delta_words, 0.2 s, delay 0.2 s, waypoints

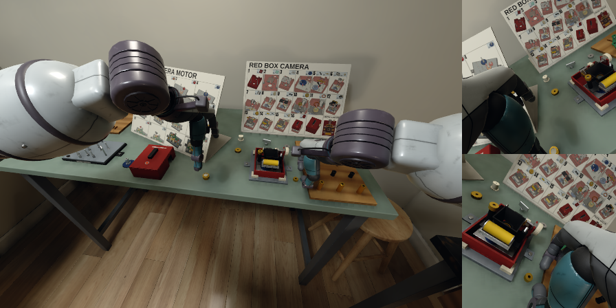R 220 385 370, 1 100 4, 15 -4 99, 14, tips 24 34 133, 26 83 135, 9 55 93. L -67 294 393, 11 99 2, -27 5 -96, 83, tips 23 12 152, 22 -129 153, 8 -54 93. Base. Head 9 39. Camera 422, 0 63 78, 100 0 0

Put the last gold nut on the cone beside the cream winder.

R left 3 down 11 away 8 open 1t500500500i500500500m500500499 L right 1 near 1 close 11t499490501i500506501m500500500 B500500501 E496500
